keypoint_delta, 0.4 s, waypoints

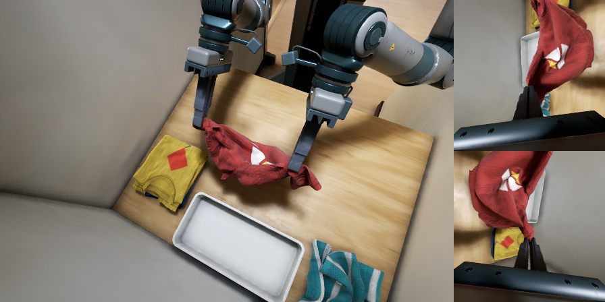R -131 516 261, -31 70 -65, -32 -72 -62, 6. L 84 505 141, -31 72 -62, 21 69 69, 2. Camera 812, -12 94 33, 99 12 0

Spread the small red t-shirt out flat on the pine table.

R498444471499482480499471479 L520443465498476472500479482
